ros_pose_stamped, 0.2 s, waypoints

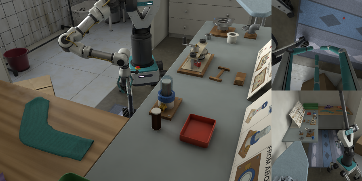R 360 -171 367, -2 0 -100, 65 -76 -1, 30, tips 0 -21 199, 19 11 199, -19 11 199. Base. Camera 1838 -262 1377, -82 9 -56, 14 99 -5
pose: {position: {x: 0.3604, y: -0.1710, z: 0.3667}, orientation: {x: -0.939, y: -0.344, z: 0.007, w: 0.004}}
gripper: {position: 0.0304}
thumb: {thumb_x: 0.0000, thumb_y: -0.0215, thumb_z: 0.1993}
index: {index_x: 0.0187, index_y: 0.0107, index_z: 0.1992}
middle: {middle_x: -0.0189, middle_y: 0.0109, middle_z: 0.1994}
base: {forward: 0.0000, left: 0.0000, turn_left: 0.000}

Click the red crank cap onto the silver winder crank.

pose: {position: {x: 0.3619, y: -0.1704, z: 0.3514}, orientation: {x: -0.938, y: -0.348, z: 0.002, w: 0.001}}
gripper: {position: 0.0305}
thumb: {thumb_x: 0.0000, thumb_y: -0.0215, thumb_z: 0.1992}
index: {index_x: 0.0188, index_y: 0.0108, index_z: 0.1992}
middle: {middle_x: -0.0190, middle_y: 0.0108, middle_z: 0.1993}
base: {forward: -0.0004, left: 0.0003, turn_left: -0.001}
